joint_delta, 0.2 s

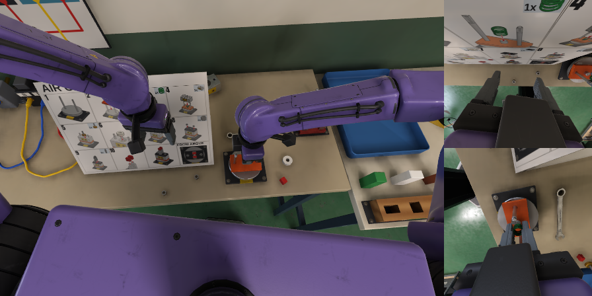R joints 97 27 65 121 -72 -81 16, 351 -42 91, 0 0 -100, 98 17 0, 19. L joints 157 25 17 138 -42 -43 65, 349 201 172, 0 0 -100, 0 -100 0, 70. Torso joints 836. Base. Head 6 66. Camera 109 6 679, 41 4 -91, 10 -99 0

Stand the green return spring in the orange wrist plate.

R487500498499482503503481 L499499500500500501501500 B500500500
